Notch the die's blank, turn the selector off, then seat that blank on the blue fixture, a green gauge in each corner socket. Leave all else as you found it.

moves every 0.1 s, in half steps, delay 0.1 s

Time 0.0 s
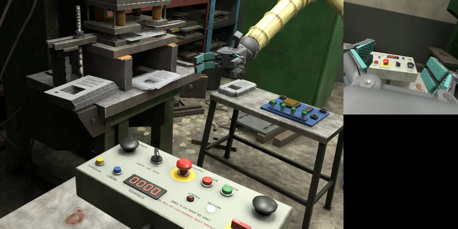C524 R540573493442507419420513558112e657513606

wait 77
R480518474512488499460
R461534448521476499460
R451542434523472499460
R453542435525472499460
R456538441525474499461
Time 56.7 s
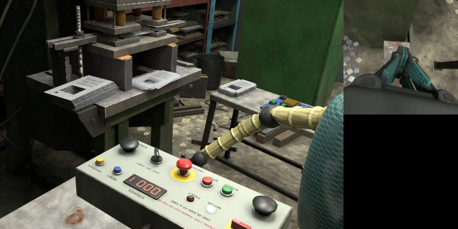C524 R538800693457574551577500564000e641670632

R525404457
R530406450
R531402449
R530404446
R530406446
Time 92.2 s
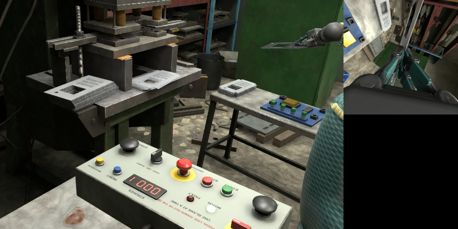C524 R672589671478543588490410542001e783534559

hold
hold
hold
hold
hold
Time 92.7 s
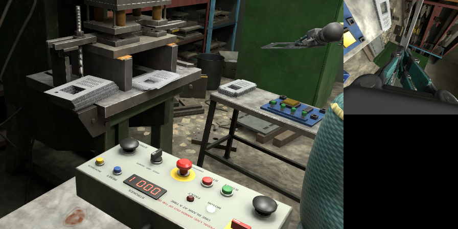C524 R672589671478543588490410542001e783534559

R507532499500516500500
R515564497500532500500
R515580497500538500500
R517576498499538502500
R518578496499538502500
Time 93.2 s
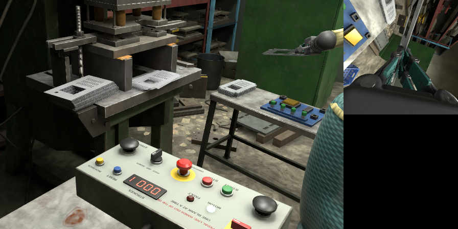C524 R675601671495543590498410543001e776532564

R515578497498538499500
R516576495498538499500
R516578495500538500500
R518578496500538500500
R518578496497538501500
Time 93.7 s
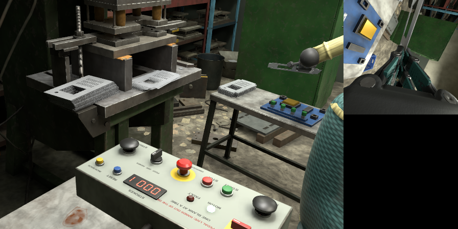C524 R680622670527545585514411543001e757532577

R516578495497538501500
R518578496500538500500
R518578496500536500500
R516572495500534500500
R509544496500522500500
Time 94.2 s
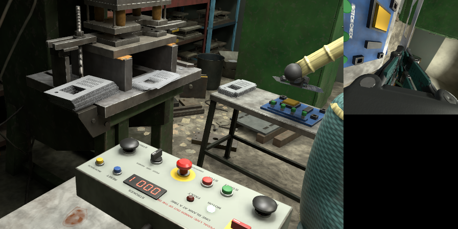C524 R685643669555547569528411537001e739540591

R501514498
hold
hold
R500500500501500498500
hold
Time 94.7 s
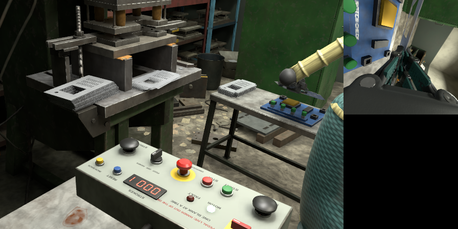C524 R687649669561547564532412534001e735544594

hold
hold
hold
R498496499
hold
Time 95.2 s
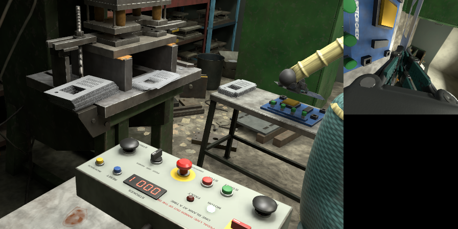C524 R687649669561547564531412534001e735544595

hold
hold
hold
hold
hold
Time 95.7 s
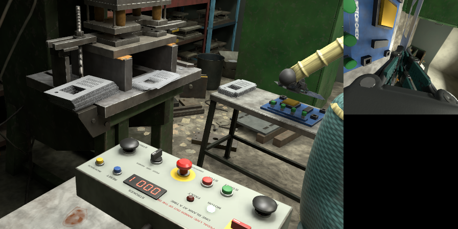C524 R686649669561547564531412534001e735544594

hold
hold
hold
hold
hold
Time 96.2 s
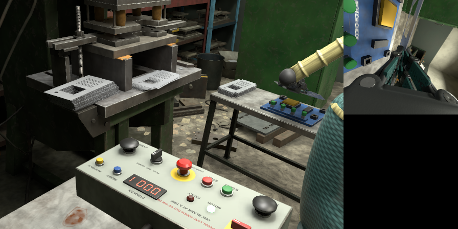C524 R686649669561547564531412534001e735544594

hold
hold
hold
hold
hold
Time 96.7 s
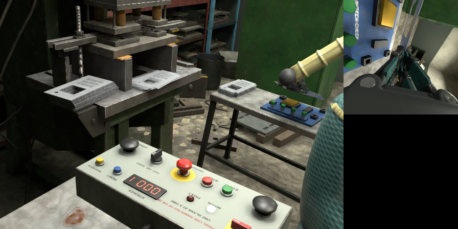C524 R686649669561547564531412534001e735544594

hold
hold
hold
hold
hold
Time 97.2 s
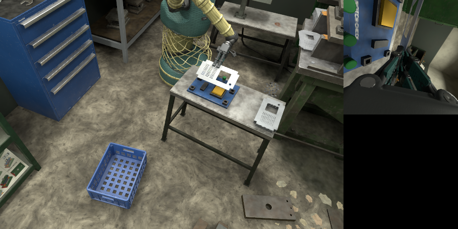C549 R591747574456547424478412459001e526642635

hold
hold
hold
hold
hold
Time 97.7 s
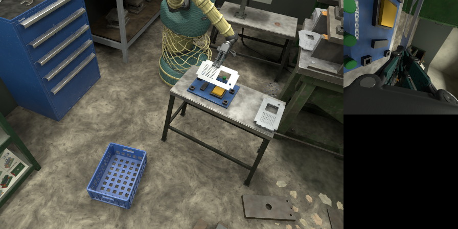C549 R591747574456547424478412459001e526642635

hold
hold
hold
hold
hold
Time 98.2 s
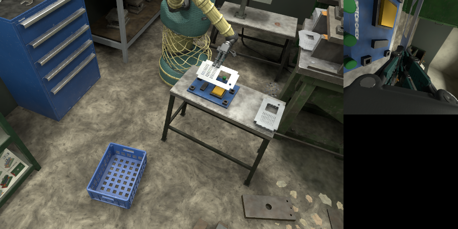C549 R591747574456547424478412459001e526642635

hold
hold
hold
hold
hold
